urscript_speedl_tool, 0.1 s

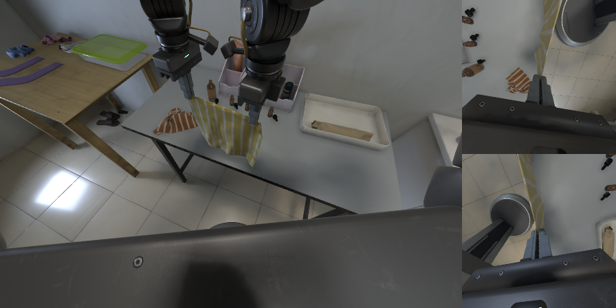R 58 283 286, 0 100 1, 47 -1 88, 4. L -121 284 384, 0 100 0, -48 0 -88, 2. Base. Head -5 58. Camera 559, 0 85 53, 100 0 0

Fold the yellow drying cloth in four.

speedl(in_tool([0.000, 0.000, 0.000, 0.00, 0.00, 0.00]), a=5) # right
rq_move(255) # right
speedl(in_tool([0.000, 0.000, 0.000, 0.00, 0.00, 0.00]), a=5) # left
rq_move(255) # left
set_base([0.000, 0.000, 0.00])
set_head([0.00, 0.00])
